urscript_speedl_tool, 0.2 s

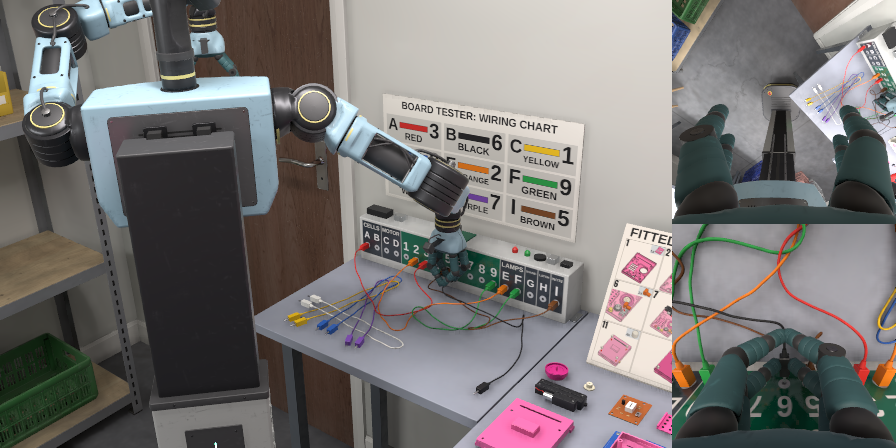R 222 879 1633, 0 100 0, -76 0 65, 0, tips 19 -4 130, 19 5 132, -19 11 130, -19 -10 130. L -306 406 1702, 0 100 0, 99 0 11, 112, tips 19 66 131, 19 -66 131, -19 -66 131, -19 66 131. Base. Camera 936, -2 40 91, 100 5 0

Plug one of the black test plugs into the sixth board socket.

speedl(in_tool([-0.028, -0.003, -0.003, 0.00, 0.00, 0.00]), a=5) # right
rq_move(255) # right
set_thumb([0.000, 0.000, 0.000]) # right
set_index([0.000, 0.000, 0.000]) # right
set_middle([0.000, 0.000, 0.000]) # right
set_ring([0.000, 0.000, 0.000]) # right
speedl(in_tool([0.000, 0.000, 0.000, 0.00, 0.00, 0.00]), a=5) # left
rq_move(0) # left
set_thumb([0.000, 0.000, 0.000]) # left
set_index([0.000, 0.000, 0.000]) # left
set_middle([0.000, 0.000, 0.000]) # left
set_ring([0.000, 0.000, 0.000]) # left
set_base([0.000, 0.000, 0.00])
